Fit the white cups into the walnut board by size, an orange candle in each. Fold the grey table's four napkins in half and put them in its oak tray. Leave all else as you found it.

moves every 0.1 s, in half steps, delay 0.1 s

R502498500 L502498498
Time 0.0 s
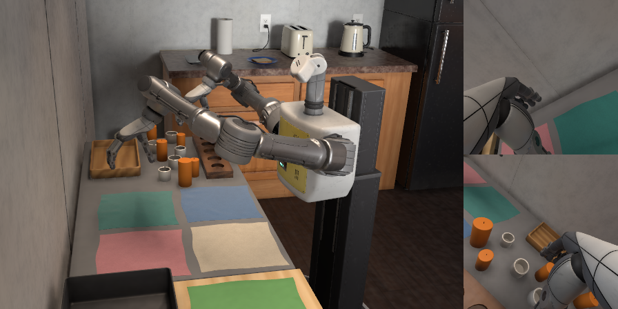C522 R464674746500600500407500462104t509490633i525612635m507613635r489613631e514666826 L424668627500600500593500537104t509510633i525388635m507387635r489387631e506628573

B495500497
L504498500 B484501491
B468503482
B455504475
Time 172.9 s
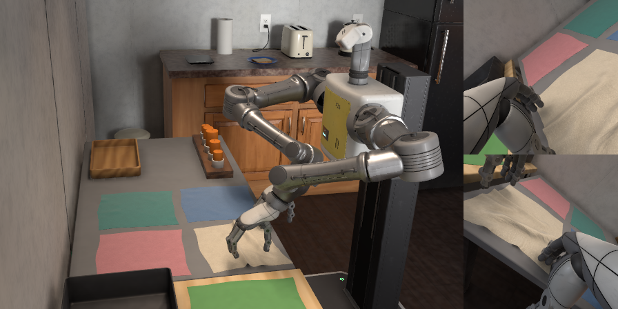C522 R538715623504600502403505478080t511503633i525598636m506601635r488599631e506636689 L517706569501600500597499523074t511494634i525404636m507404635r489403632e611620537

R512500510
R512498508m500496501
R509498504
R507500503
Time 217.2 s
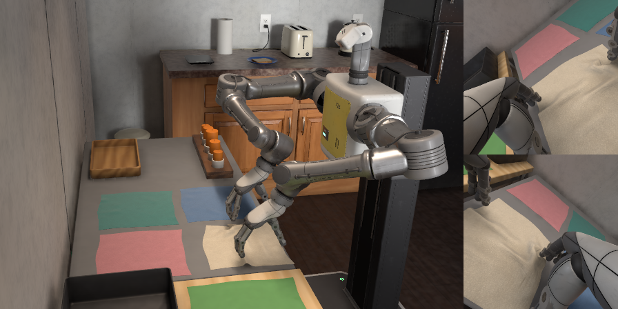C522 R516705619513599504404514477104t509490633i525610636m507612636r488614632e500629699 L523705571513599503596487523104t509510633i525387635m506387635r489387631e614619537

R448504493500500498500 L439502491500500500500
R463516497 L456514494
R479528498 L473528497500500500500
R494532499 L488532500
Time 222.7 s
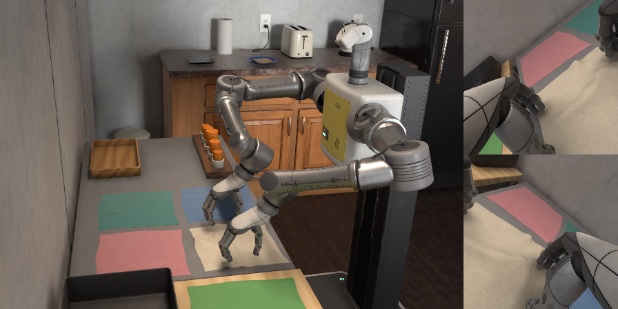C522 R497710616501600501403501477062t512512634i525590636m506590636r488591632e499631701 L511710569501600501597499523062t512488634i525410636m507410635r489409631e606626537

R503514504 L503514504
R500510502 L500510502
R500506502 L500506502
R501504504 L502504502
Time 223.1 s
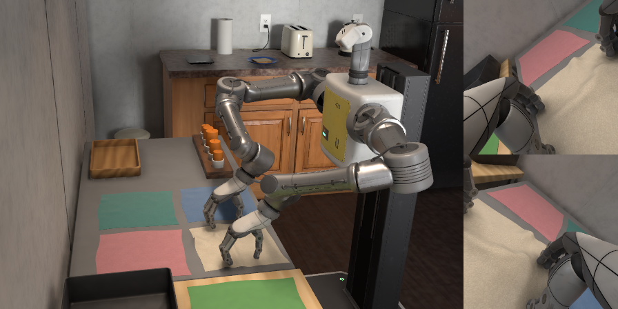C522 R498713616501600501403501477062t512512634i525590636m506590636r488591632e499632701 L511713569501600500597499523062t512488634i525410636m507410635r489409631e606627536

hold
hold
R502498502
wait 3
R500500502
R500502502 L503500504
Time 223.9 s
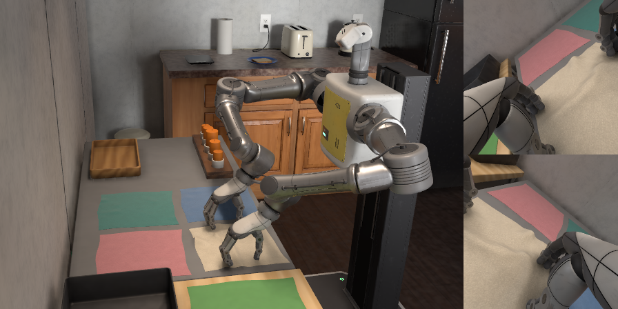C522 R498714616501600501403501477062t512512634i525590636m506590636r488591632e499633700 L511713569501600500597499523062t512488634i525410636m507410635r489409631e606627536

R502504502 L503504504
R502504502 L500508502
R503506504 L500508502
R501506504 L502506502
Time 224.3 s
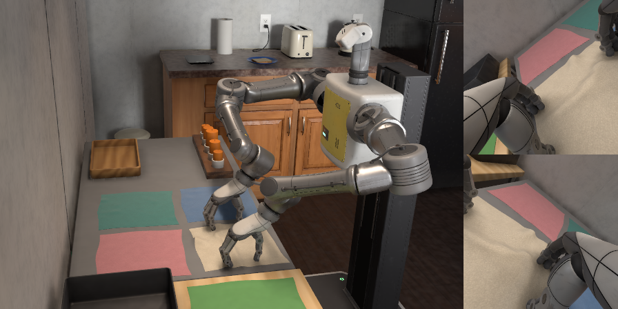C522 R498715616501600501403501477062t512512634i525590636m506590636r488591632e499633700 L511715569501600500597499523062t512488634i525410636m507410635r489409631e606628536

R500504502 L502504502
R502504502 L502504502
hold
hold
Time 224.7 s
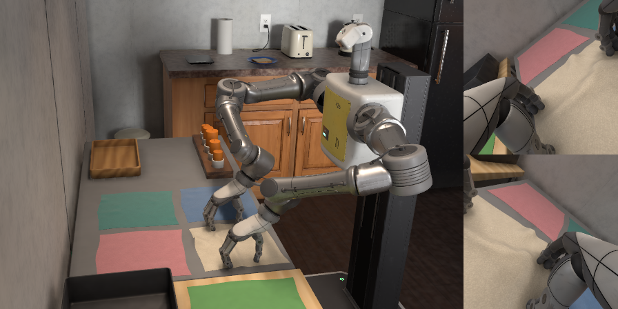C522 R498715616500600500403500477062t512512634i525590636m507590635r488591632e499634700 L511715569500600500597500523062t512488634i525410636m507409635r489409631e606629536

hold
Rt501504500i500497500m500497500r500497500 Lt501497500i500503500m500503500r500504500
Rt501505500i500496500m500495500r500495500 Lt501495500i500505500m500505500r500505500
Ri500495500r500495500 Lr500505500
Rt501504500m500495500r500495500 Lt501496500i500505500m500505500r500505500
Rt501504500i500495500r500495500 Lt501496500m500505500r500505500
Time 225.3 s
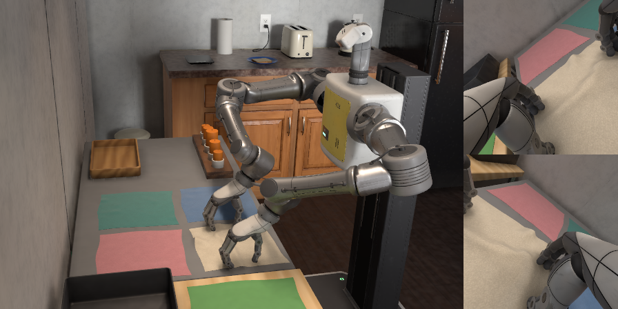C522 R497715616500600500403500477057t513516634i525589636m507589635r489587632e499634700 L511715569500600500597500523058t513485634i525411636m507411635r489413631e606629536

Rm500495500r500495500 Li500505500m500505500r500505500
R505504503t501503500r500494500 Lt501496500m500505500r500505500
R505504503500500498500t501503500m500495500r500494500 Lm500505500r500504500
Rt501503500i500495499r500494500 Lt501497500i500505500m500505500r500504500
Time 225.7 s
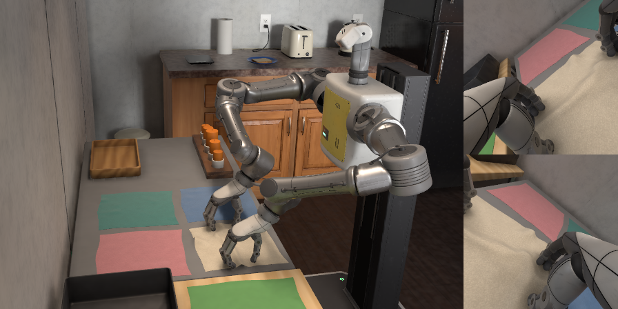C522 R497715616500600500403500477051t514520634i525588636m507586635r489580632e499634700 L511715569500600500597500523051t513481634i525412636m507415635r489419631e606629536

Rt501503500m499500500r500494500 Lt501497500m500505500r500504500
Rt501503500i500495500r500494500 Lt501497500i500505500m500505500r500504500
Rt501504500i500496500r500494500 Lt501497500i500505500m500505500r500504500
Ri500496500m500500501r500494500 Lt501497500i500505500m500506500r500504500
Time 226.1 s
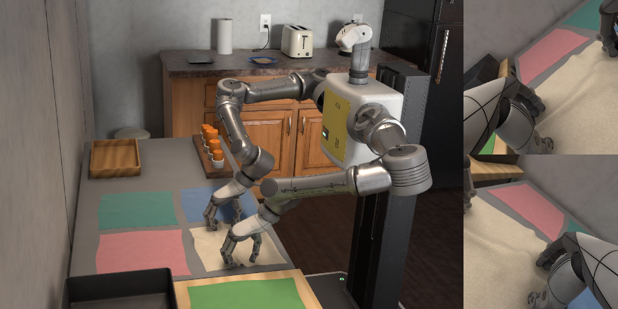C522 R497715616500600500403500477047t514522634i525583635m507587635r489573632e499634700 L511715569500600500597500523046t514478634i525414636m507417635r489424631e606629536

Rt501504500i500495500r500494500 Lt501497501i500506500r500504500
Rt501504500i500496500r500494500 Lt500497500i500506499m500501499r500504500
Rt501504500i500496500r500494500 Lt501496500i500506499r500504500
Rt501504500i500495500r500494500 Lt501495500i500506500r500504500
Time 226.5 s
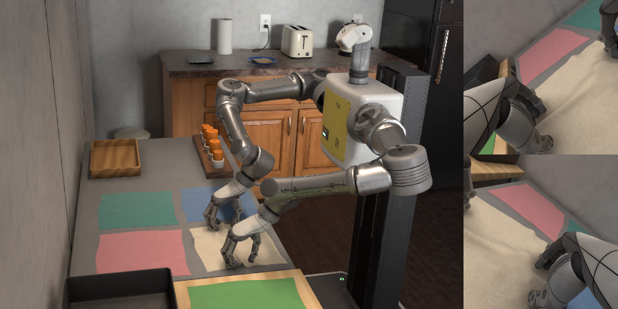C522 R498715616500600500403500477042t514525634i525577635m506588635r489565632e499634700 L511715569500600500597500523039t514474634i525419636m507419636r489430631e606629536

Rt501505500r500494499 Lr500504500
Ri500496500r500494499 Lt501495500r500504500
Rt501505500i500495500r500494500 Lt501495500i500501500r500504500
Rt501506500r500495500 Lt501495500r500504500
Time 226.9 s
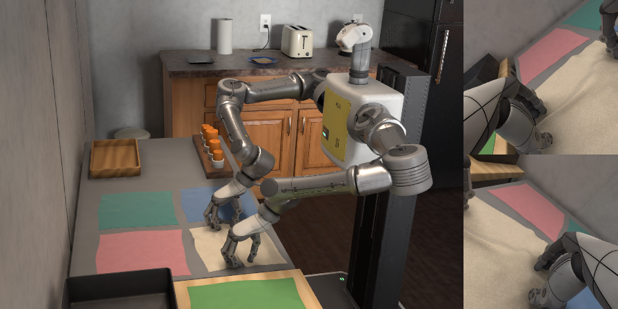C522 R498715616500600500403500477038t515527634i525573635m506588635r489558631e499634700 L511715569500600500597500523035t515471635i525421636m507419635r489434631e606629536

Rt501507500i500495500r500496500 L503504504t501495500r500504500
Rt501503499i500495500m500499500 Lt501495500r500504500
Ri500495500 Lt501495500r500504500
Ri500495500m500499500r500499500 Lt501495500r500504500
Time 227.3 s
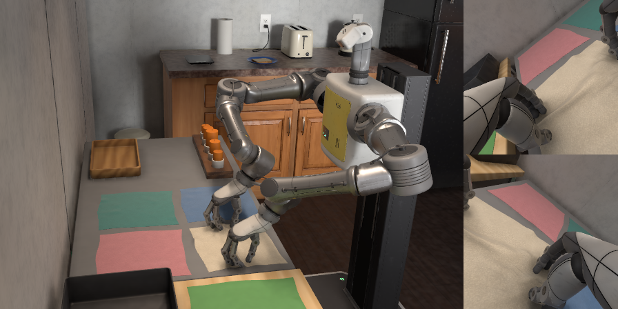C522 R498715616500600500403500477033t515528635i525566635m506588636r489552631e499634700 L511715569500600500597500523029t516465635i525421636m507419635r489440631e606629536

Ri500495500 Lt501494499r500504500
Rt500501500i500494500 Lt501493499r500505500
Rt500501500i500498499r500508500 Lt501492499r500505500
Rt500506499i499496498m500498500r500517500
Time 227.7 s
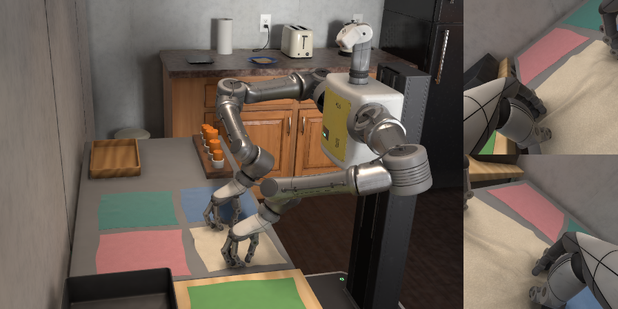C522 R497715616500600500403500477029t515530634i525562636m507587635r489551631e499634700 L511715569500600500597500523025t517461635i525421636m507419635r489445631e606629536

Rt501511497i499494497m500496499 Lt501496500
Rt501510498i499494498 Lt501496500
Rt500506499 Lt501495500
Rt499502500 Lt501494500
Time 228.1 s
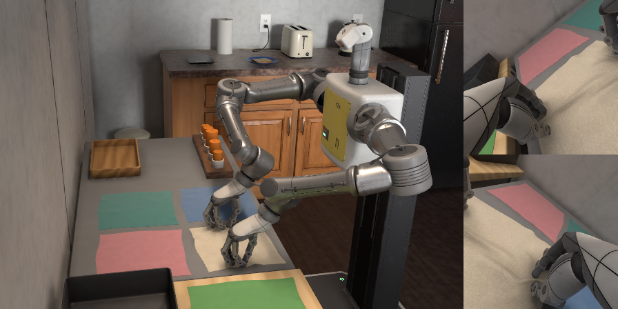C522 R497716616500600500403500477017t517539632i524557634m506587635r489567631e499634700 L511715569500600500597500523021t517457635i525421636m507419635r489448631e606629536

Rt499501500 Li500503499r499492501
Rt499501500i500499500m500495500r500499500 Lt501492497i500506499m500502500r499479500
Rt499501500 Lt501488495i499508499m500504500
Rt499501500 Lt501487495
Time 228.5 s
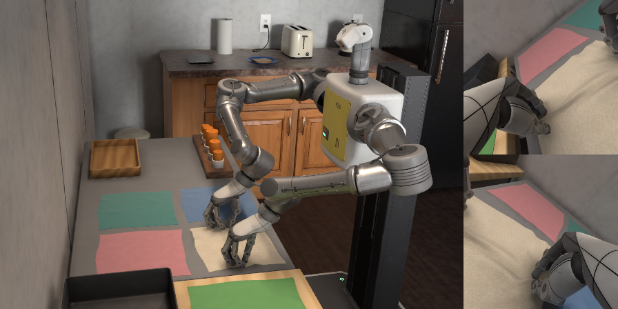C522 R497716616500600500403500477015t517541632i524556634m507587635r489568631e499634700 L512715569501600500597499523017t517455636i525424635m507419635r488440632e606628536

Rt499502499i500498500 Lt501492497
Rt499502499m500495500r500499500 Lt500497499i500503499r501500500
Rt499502499 Lt499497499
Rt499502499 Lt499498499
Rt499502500 Lt499498499
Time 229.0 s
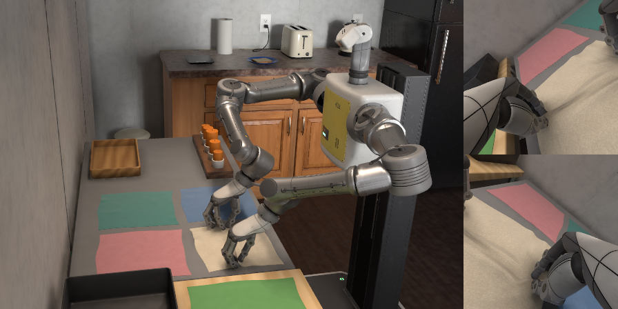C522 R497716616500600500403500477014t517541632i525555634m507586635r489567631e499634700 L511715569500600500597500523003t520445632i524428635m507423635r489428631e606629536

Rt499501500 Lt499498499
Rt499501500 Lt499498499
Rt499502499i499498499 Lt499498499
Rt499502499 Lt499498499
Rt499502499 Lt499498499
Rt499502500 Lt499498499
Rt499502500 Lt499498500
R507504503500500500500t499502499 Lt499498500
R507506503498500502500t499502499m500494500 L502504502500500500500t499498499
R506506501498500502500t499502499i500497499r500499500 Lt499498499
R504506501t499502500 L504504501498500500500t499498499
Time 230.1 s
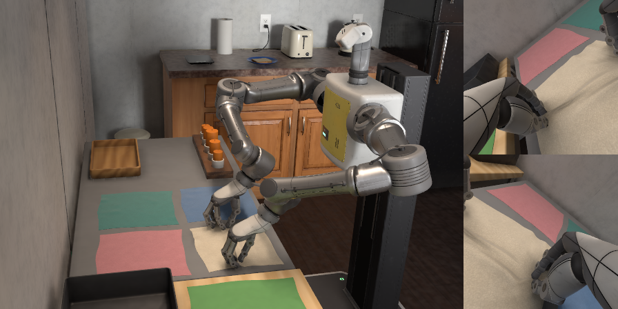C522 R497716616499600500403499477013t517542632i524555634m507586635r489566631e499634700 L511716569500600500597500523003t520445632i525428634m507423635r489428631e606629536

R504506501500500500500t499502499 Lt499497499
Rt499502499 L504504501500500500500t499497499
Rt499502499 L502504502t499498499
Rt499503499 Lt499498499
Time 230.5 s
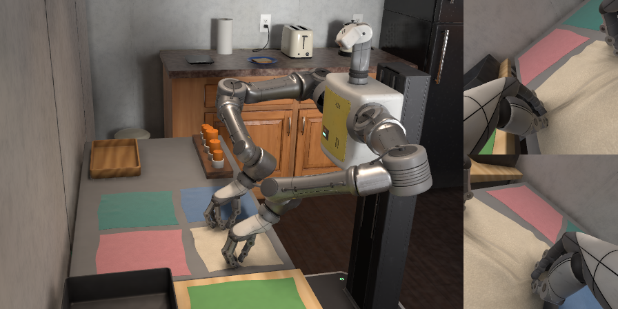C522 R497716616497600499403497477013t517541632i524555634m507585635r489565631e499633699 L511716569499600499597501523003t520445632i525428634m507423635r489428631e606629536

Rt500512496i498493497m500492499 Lt501489494i499508498m499504499
Rt502524489i497486493m500488497 Lt502476487i498515496m499507498
Rt503530485i496482491m500486497 Lt503470482i498519494m499509498
Rt503528485i496481491m500490498r500499500 Lt503471482m500506498
Rt502524487r500498500 Lt503471482i498521493m500504499
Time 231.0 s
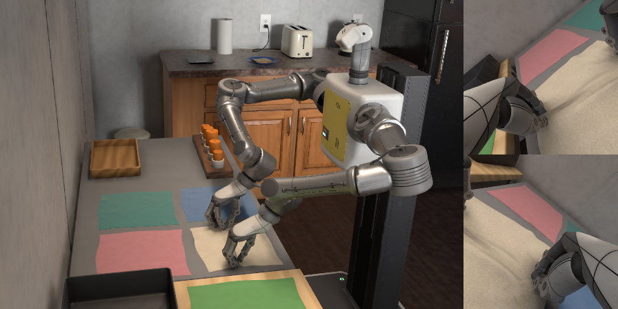C522 R497716616497600499403497477002t518548630i524554634m507577633r489565631e499634699 L511716569499600500597501523000t520443631i524428634m506427633r489428631e606629536

Rt502524487i494480490m500497500r500497500 Lt503472482m500503499r500501500
Rt502525487i494479490m500497500r500497500 Lt503472482
Rt498489505i499501501m500505503r500499500 Lt503471482
Rt498493504i499498500m500502503r500496500 Lt503471482
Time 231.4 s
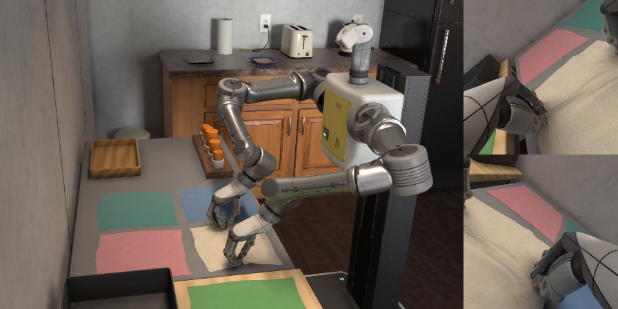C522 R497716616497600499403497477000t519550630i526555635m507569632r489563631e499634700 L511716569499600500597501523000t520442631i524427635m506432632r489429631e606629536

Rt499496503i500496499m500499502r500495500 Lt503471482i498522493
R500500502500500500500t500501502i500497500r500495500 L500500502500500500500t503471482
Rm500495500r500494500 Lt503471483
Rt500503500m500496500r500495500 Lt503471482r500501500
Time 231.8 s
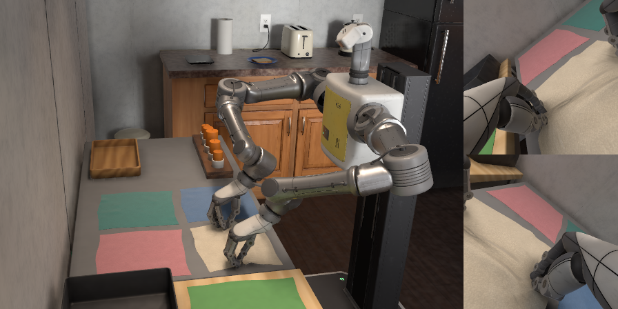C522 R498715616497600499403497477002t518544634i526554636m507569635r489558632e499633700 L511716569498600500597502523000t520441631i525427635m506432632r489429631e606629536

Rt501506500m500496500r500495500 Lt503471482
Rm500495500 Lt503471482i498524492m500503499
Lt503471482
R500498502m500495500 Lt503471482
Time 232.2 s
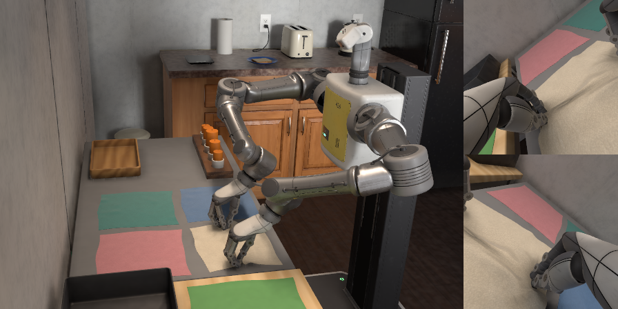C522 R498715616497600499403497477000t518545635i526555636m507565635r489552632e499633700 L511716569498600500597502523000t520441631i525427635m506431632r489430631e606629536

R500494502m500495500 L500500502t503471482
R500484500m500495500 Lt503471482
R502476502i499497499m500495500 Lt503471482
R502476502m500495500 Lt503471482
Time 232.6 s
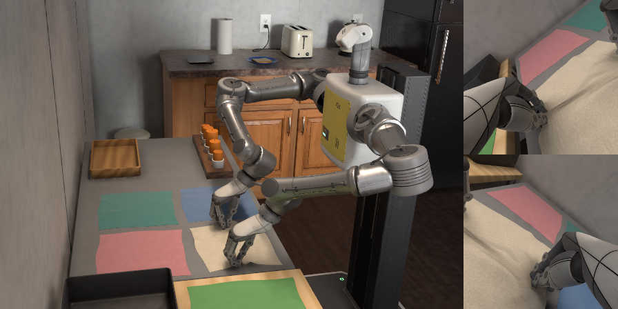C522 R497714616497600500403497477000t518547636i526556636m507558635r489551632e499632700 L511715569498600500597502523000t520440631i526426635m506432632r489430631e606629536

R500482502m500495500 Lt503471482
R500488502t501509497i498493498m500498499 Lt503471482
Rt500500499i499498499m500500499r500504500 Lt503471482
Lt503471482
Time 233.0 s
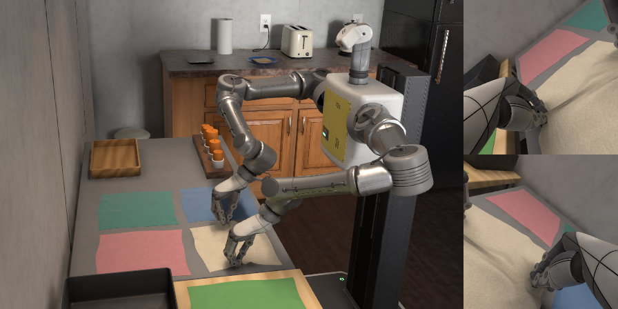C522 R498710616497600499403497477000t518547636i526556636m507555636r489551632e499630700 L511715569498600500597502523000t520440631i526426635m506432632r489430631e606629536

Rt500500499 Lt503471482
Lt503471482
Lt503471482
Rt501504499 Lt503471482
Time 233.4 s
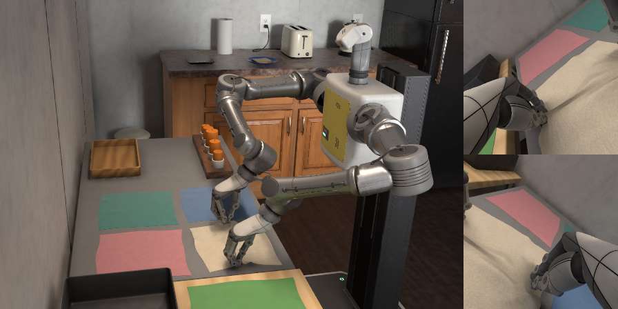C522 R498710616497600499403497477000t517544635i525553635m507555635r489555632e499630700 L511715569498600500597502523000t520439631i526426635m506431633r489430631e606629536

Rt501503499 Lt503471482r500501500
Lt503471482
Ri500502500 Lt503471482
Lt503471482
Lt503471482
Ri500501500 Lt503471482
Rt500502499i501502500r500501500 Lt503471482
Rt499492500i502512502m500511502r500511502 Lt503471482
R500500500500500498500t496475500i502529502m500522501r500527502 Lt503471482
Rt495470500i503535501m500532501r500530500 Lt503471482
R502498500502500498500t496472498i500528498m500523499r500527498 Lt503471482
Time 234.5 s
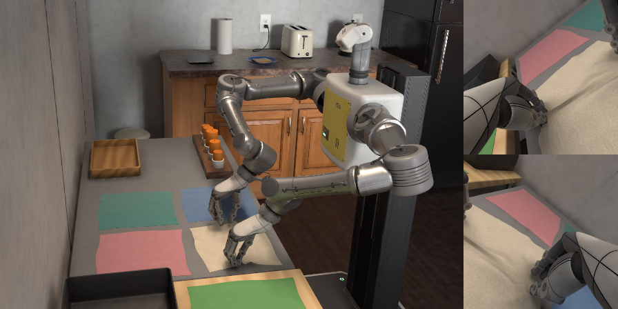C522 R497710616498600499403498477026t515529636i527571639m507570636r489574634e499630700 L511715569498600500597502523000t520439631i526426635m506431633r489431631e606629536

R502498502i498517497m500517499 Lt503471482
Rt499493499m500508499 Lt503471482
Ri498503499 Lt503471482
Lt503471482
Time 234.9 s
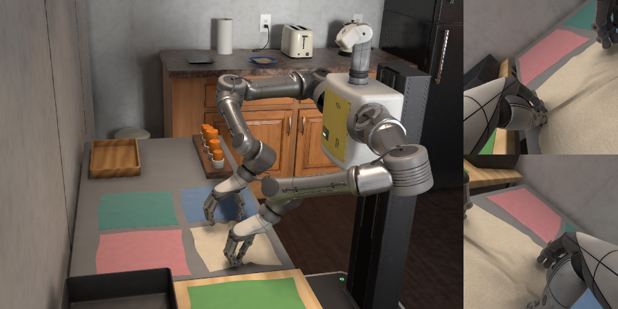C522 R498710616499600500403499477070t512508634i525594635m507593636r489594632e499630700 L511715569498600500597502523000t520439631i526426635m506431633r489431631e606629536

Lt503471482
Lt503471482
Lt503471482
Lt503471482
Lt503471482
Lt503471482
Lt503471482
Lt503471482
R502502502 Lt503471482
R502504502 Lt503471482
R500510502 Lt503471482
R500512502 Lt503471482
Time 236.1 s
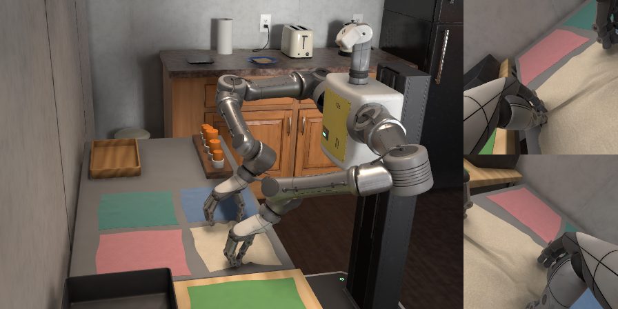C522 R498711616499600500403499477070t512508634i524594635m507593635r489594632e499630700 L511715569498600500597502523000t520439631i526426635m506431633r489431631e606629536

R500514502 Lt503471482
R502514502 Lt503471482
R502514502 Lt503471482
R502514502 Lt503471482
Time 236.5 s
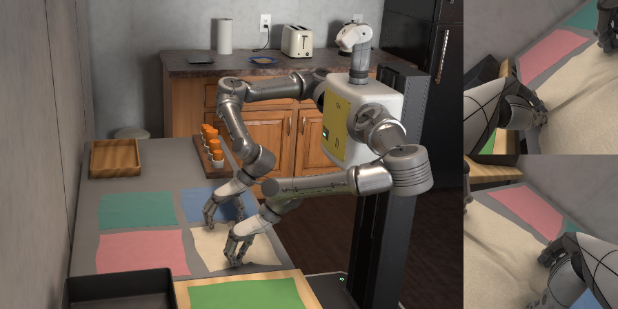C522 R498714616499600500403499477070t512508634i524594635m507593635r489594632e499632699 L511715569498600500597502523000t520439631i526426635m506431633r489431631e606629536

R500510502 Lt503471482
R500508502t500501500 Lt503471482
Lt503471482
Rm499501500 Lt503471482
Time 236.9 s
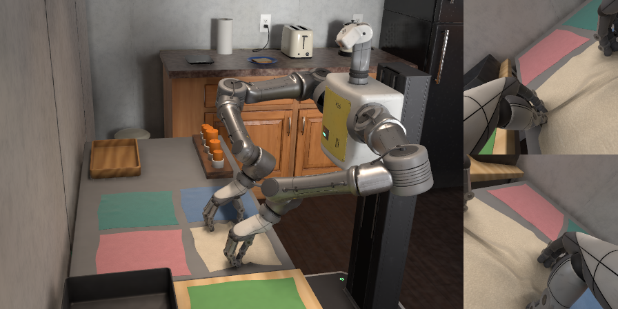C522 R498716616499600500403499477070t511507634i524594635m507593635r489594632e500633699 L511715569498600500597502523000t521439631i526426636m506431633r489431631e606629536

Rt500502500 Lt503471482
Rm499502500 Lt503471482
R502506502498500500500t501503500i500497500m500498500r500498500 Lt503471482
Rt501506500i500495500m500495500r500495500 Lt503471482
Ri500495500m500495501 Lt503471482
Ri500495500r500495500 Lt503471482
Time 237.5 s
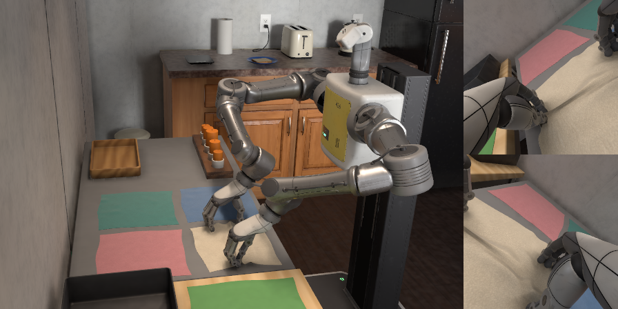C522 R498716615499600500403499477069t511507634i524592635m506593635r489592632e499634700 L511715569498600500597502523000t521439631i526426636m506431633r489431631e606629536

Rt500502500i500495500m500500501r500495500 Lt503471482
Ri500495500r500495500 Lt503472482
Ri500495500r500495500 Lt503472482
Ri500495500r500495500 Lt503471482
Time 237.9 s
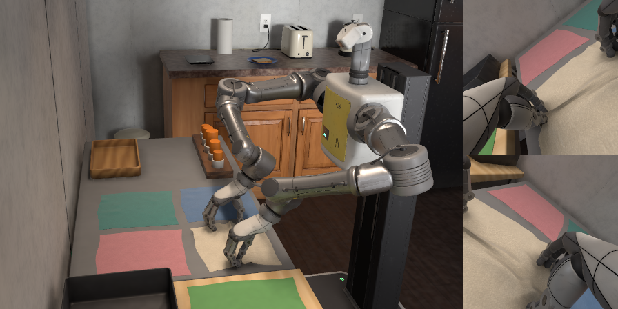C522 R498716615499600500403499477066t512508633i524586635m506593635r489586632e499633699 L511715569498600500597502523000t521439631i526426636m506431633r489431631e606629536

Ri500495500r500495500 Lt503471482
Ri500495500r500495500 Lt503471482
Rr500494500 Lt503471482
Ri500495500r500494500 Lt503471482
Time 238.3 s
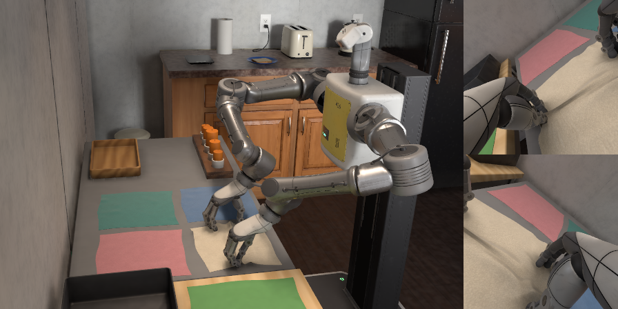C522 R497716615499600500403499477064t512507633i524582635m506592635r489579632e499633699 L511715569498600500597502523000t521439631i526426636m506431633r489431631e606629536

Rr500494500 Lt503471482
Rt500503501i500499500r500501500 Lt503471482
Rt501520499i500490498m500495499r500508500 Lt503471482
R503508504t503536495i499482496m500490499 Lt503471482
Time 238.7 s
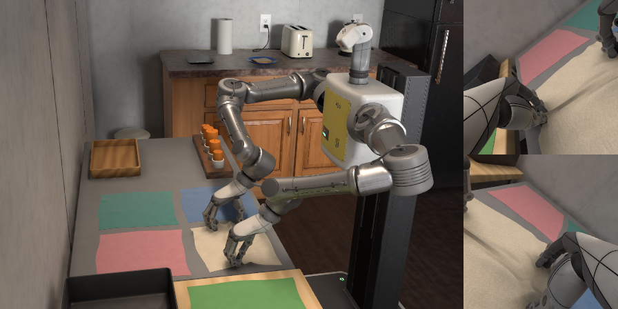C522 R497715615498600499403498477064t512507634i524582636m506592635r489573632e499633699 L511715569498600500597502523000t521439631i526426636m506431633r489431631e606629536

Rt504546490i498478494m500486498r500504500 Lt503472482
Rt504544488i499482495m500487498r500498500 Lt503472482
Rt502527490i499485496m500486498r500493500 Lt503472482
Rt500514495i499487497m500486499r500490500 Lt503471482
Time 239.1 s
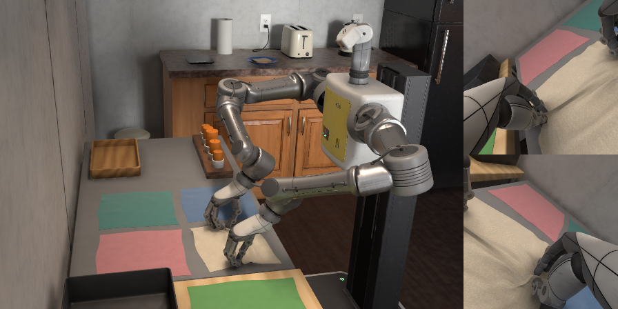C522 R497716615499600500403499477009t518546627i523561631m507581633r489580632e499634700 L511715569498600500597502523000t521439631i526426636m506431633r489431631e606629536

Rt499513495i498484495m500487498r500489500 Lt503471482
Rt500515494i498481494m500491499r500489500 Lt503472482
Rt500517492i498480493m500493499r500491500 Lt503472482
Rt501518491i497479492m499494499r500494499 Lt503472482
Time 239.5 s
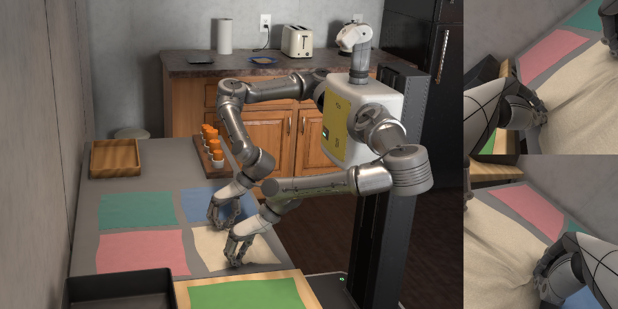C522 R497716615499600499403499477000t519549628i524561633m507567632r489569632e499634700 L511715569498600500597502523000t521439631i526426636m506431633r489431631e606629536

Rt501520490i495479491m499493498r500495499 Lt503472482
R502506502t501521490i493480492m500494499r500495500 Lt503472482
Rt502522489i493480491m500493499 Lt503472482
Rt502523488i494478490m500493498r500496500 Lt503472482
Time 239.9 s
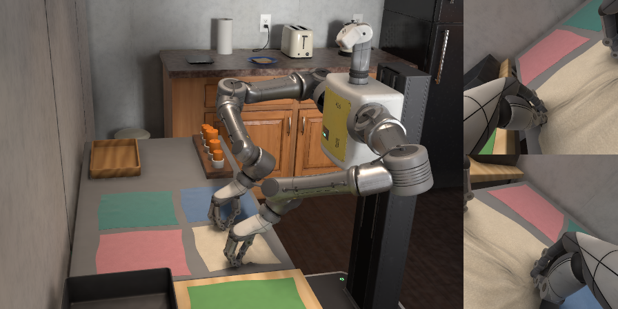C522 R498716615499600499403499477000t519549629i527557635m506562632r489560631e499633700 L511715569498600500597502523000t521439631i526426636m506431633r489431631e606629536

Rt502525487i493477489m500492497r500496500 Lt503472482
Rt502525487i494476489m500492497 Lt503472482
Rt502526487r500498500 Lt503472482
Rt503527486i493476489m500492498r500498500 Lt503472482
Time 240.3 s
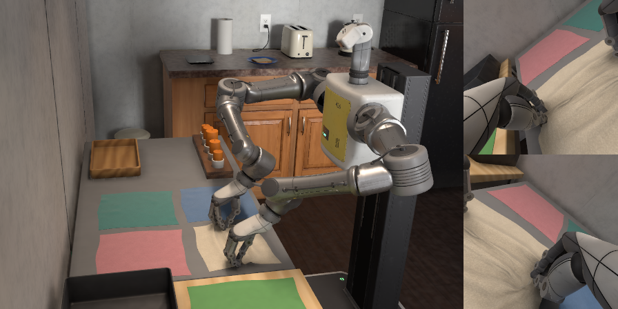C522 R497715616499600499403499477000t519548630i526556635m506560633r489555632e499633700 L511715569498600500597502523000t521439631i526426636m506431633r489431631e606629536

Rt503528485i493475488m500493498r500498500 Lt503472482
Rt503528485r500498500 Lt503472482
Rt503529484i492475487m499493497r500498500 Lt503472482
Rt503529484 Lt503472482
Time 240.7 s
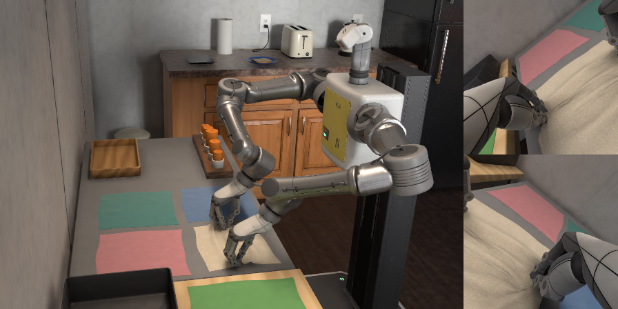C522 R498715615499600499403499477000t518548631i526555636m507558633r489552632e499633700 L511715569498600500597502523000t521439631i526426636m506431633r489431631e606629536

R502506502t503529484m499492497 L500500502t503472482
Rt503529484 L500498502t503472482
R502502502t503529484 L500494502t503472482
R502498502t503529484 L500492502t503472482
R500492502t503529484 L500488502t503472482m500503499
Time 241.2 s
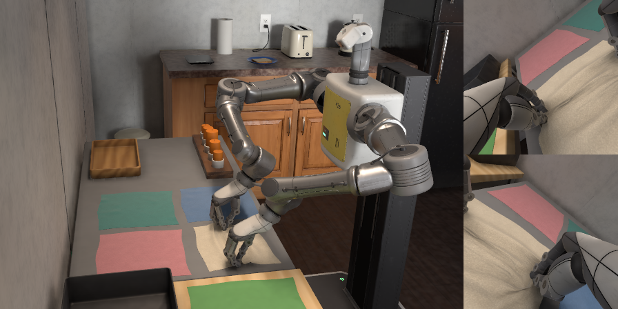C522 R498715615499600499403499477000t519549631i527555636m506557633r489551632e499633700 L511715569498600500597502523000t521439631i526426636m506432632r489431631e606628536

R501488504t503529484 L501486504t503472482
R503484504t503528484m500492496 L503484504t503472482
R503484504t503527484 L502484502t503472482
R502484502t503527484 L502486502t503472482
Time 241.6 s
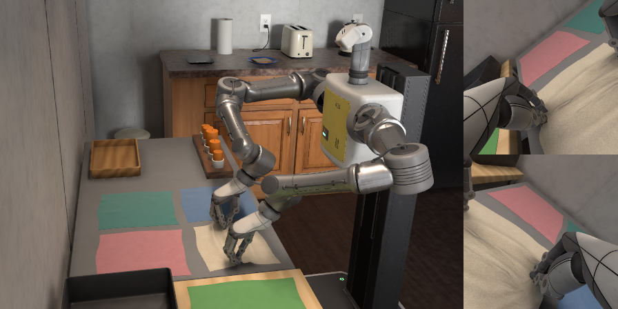C522 R498714615499600500403499477000t519551631i527555636m505557634r489551632e499632700 L511713569499600500597501523000t521439631i526426636m506432632r489431631e607627536

R500484502t503527484 L500488502t503472482
R500484502t503527484 L500486502t503472482
R501486504t503527484 L502486502t503472482
R503486504t503527484 L502488502t503472482
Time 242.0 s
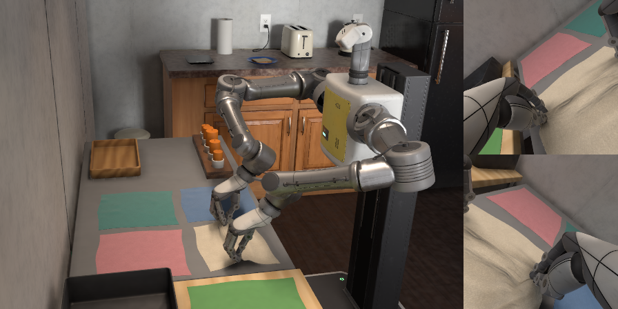C522 R498711615499600500403499477000t519551631i527555636m505556633r489551632e499630700 L511710569499600500597501523000t521439631i526426636m506432632r489431631e607626536

R502488502t503527484 L500490502t503472482
R500490502t503527484 L500492502t503472482
R500494502t503527484 L502494502t503472482
Rt503527484 Lt503472482
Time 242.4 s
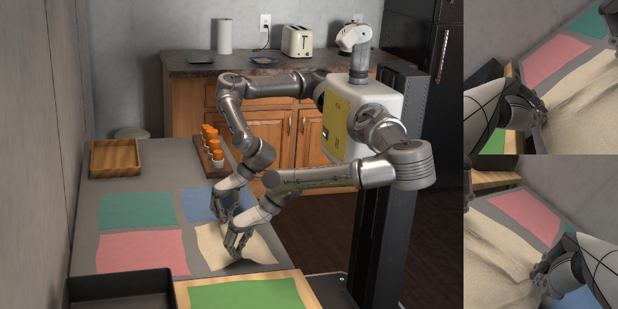C522 R498708615499600500403499477000t519551631i527555636m505556633r489551632e499629700 L511709569499600500597501523000t521439631i526426636m506432632r489431631e608625537

Rt503527484 L501496504t503472482
Rt503527484 Lt503472482
Rt503527484 Lt503472482
Rt503527484 Lt503472482
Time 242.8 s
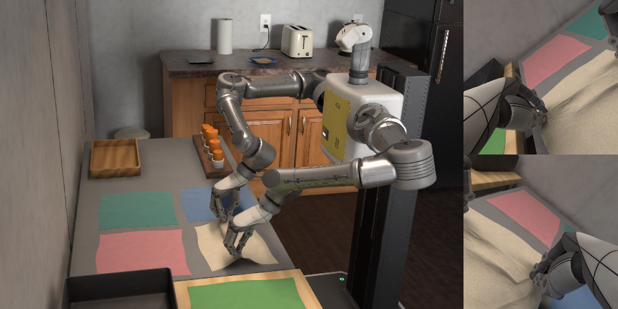C522 R498708615499600500403499477000t519551631i527555636m505556633r489551632e499628700 L511708569499600500597501523000t521439631i526426636m506432632r489431631e608625537

Rt503527484 L502498502t503472482
R502496502t503527484 L502496502t503472482
R502494502t503527484 L502494502t503472482
R501490504t503527484 L500490502t503472482
R501488504t503527484 L500488502t503472482
R503486504t503527484 L500484502t503472482
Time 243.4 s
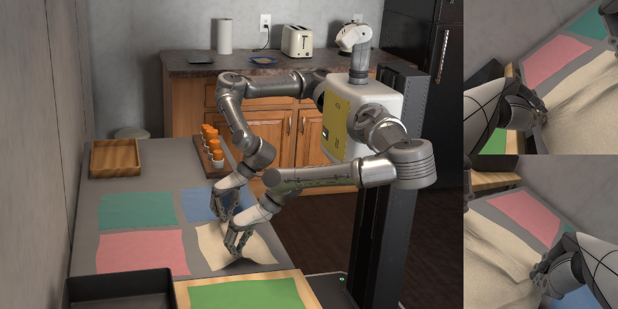C522 R498707615499600500403499477000t519551631i527555636m505556633r489551632e499628701 L511707569499600500597501523000t521439631i526426636m506432632r489431631e608624537

R502482502t503527484 L503482504t503472482
R502478502t503527484 L503480504t503472482
R500476502t503527484 L502476502t503472482
R501474504t503527484 L500472502t503472482
